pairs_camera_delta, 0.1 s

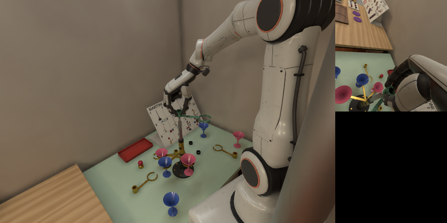R 56 0 835, 14 87 47, -99 10 11, 17, tips 22 47 176, 33 84 177, 9 87 178, -14 61 80, -31 59 73. Base. Camera 790, -9 -87 -48

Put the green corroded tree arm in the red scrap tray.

position x=-6 y=-6 z=-3 rotation rx=+0.1 ry=+0.9 rz=+0.5 grip=-15 thumb thumb_x=+0 thumb_y=+23 thumb_z=-8 index index_x=-2 index_y=-9 index_z=-3 middle middle_x=-1 middle_y=-14 middle_z=-6 ring ring_x=+0 ring_y=+0 ring_z=+0 little little_x=+1 little_y=+0 little_z=+0 | base forward=+0 left=+0 turn_left=+0.0
